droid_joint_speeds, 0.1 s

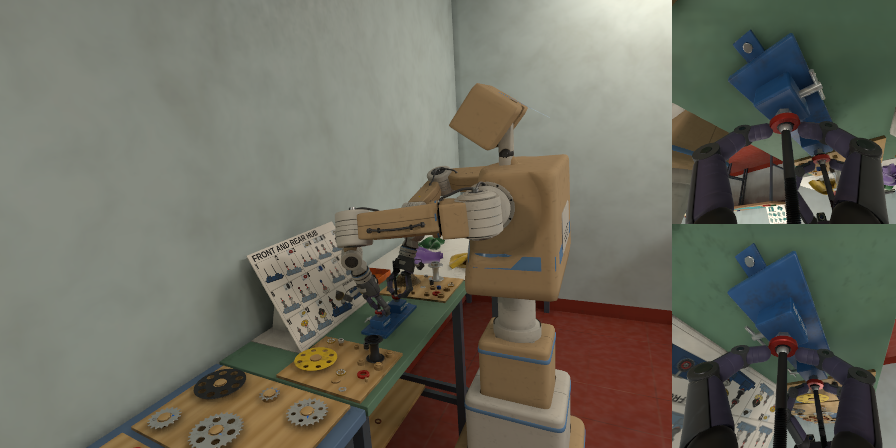R joints 93 17 -114 102 -44 -13 21, 403 -53 863, 20 34 -92, -87 50 0, 25, tips 0 -22 130, 0 19 130. L joints 87 14 -107 77 -56 18 -54, 400 68 859, -16 -37 -91, 87 -49 5, 26, tips 0 23 130, 0 -20 130. Torso joints 518. Base. Camera -198 1174 1426, 54 -81 -20, -84 -53 -11

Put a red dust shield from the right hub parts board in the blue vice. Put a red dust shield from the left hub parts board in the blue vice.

[-0.01, 0.00, 0.00, -0.01, 0.00, -0.01, -0.01, 0.92, 0.000, 0.000, 0.000, 0.000, 0.000, 0.000, -0.01, -0.01, -0.01, -0.02, 0.00, 0.01, -0.01, 0.92, 0.000, 0.000, 0.000, 0.000, 0.017, -0.008, 0.000, 0.000, 0.000, 0.00]
